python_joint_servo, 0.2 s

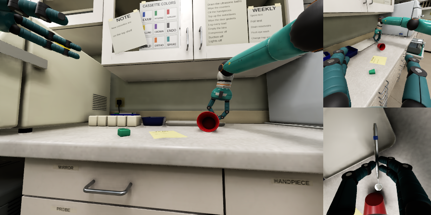R joints 126 40 -88 26 -73 78 -52, 768 -205 56, 30 12 -94, -38 -89 -24, 5, tips 0 -11 146, 12 11 147, -12 11 147. L joints 33 61 54 138 -71 70 -95, 384 244 234, 62 -77 -14, -79 -60 -13, 126, tips 0 75 145, 12 -74 147, -12 -74 147. Torso joints 377. Camera 182 10 65, 99 12 7, 12 -99 0
right.servo_j([2.191, 0.695, -1.541, 0.448, -1.269, 1.363, -0.912])
right.gripper.move(0.005)
right.move_thumb(0.000, -0.011, 0.146)
right.move_index(0.012, 0.011, 0.147)
right.move_middle(-0.012, 0.011, 0.147)
left.servo_j([0.569, 1.057, 0.945, 2.412, -1.235, 1.215, -1.657])
left.gripper.move(0.126)
left.move_thumb(0.000, 0.075, 0.145)
left.move_index(0.012, -0.074, 0.147)
left.move_middle(-0.012, -0.074, 0.147)
torso.move(0.377)

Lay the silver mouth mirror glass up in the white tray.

right.servo_j([2.183, 0.724, -1.531, 0.505, -1.265, 1.290, -0.737])
right.gripper.move(0.000)
right.move_thumb(0.000, -0.007, 0.144)
right.move_index(0.012, 0.008, 0.146)
right.move_middle(-0.012, 0.008, 0.146)
left.servo_j([0.568, 1.056, 0.945, 2.411, -1.235, 1.216, -1.658])
